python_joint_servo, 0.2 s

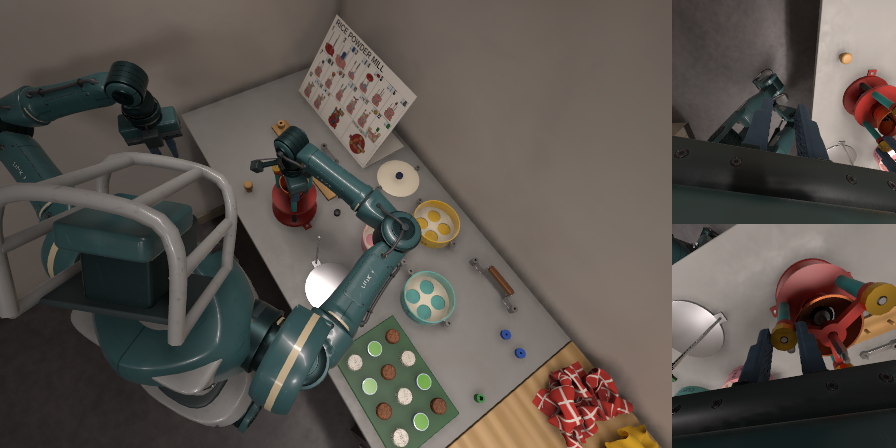R joints 89 13 -83 94 -90 97 123, 422 12 186, 0 0 -100, 67 74 0, 27. L joints 119 72 -86 128 117 -108 -74, 301 281 312, 0 0 -100, 71 -70 0, 25. Torso joints 385. Base. Camera 9 -249 1020, 42 13 -90, 46 -88 9
right.servo_j([1.554, 0.226, -1.446, 1.641, -1.577, 1.693, 2.145])
right.gripper.move(0.027)
left.servo_j([2.068, 1.264, -1.496, 2.241, 2.045, -1.893, -1.287])
left.gripper.move(0.025)
torso.move(0.385)
base.move(0.000, 0.000, 0.000)

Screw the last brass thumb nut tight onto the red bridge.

right.servo_j([1.553, 0.224, -1.444, 1.637, -1.579, 1.694, 2.586])
right.gripper.move(0.017)
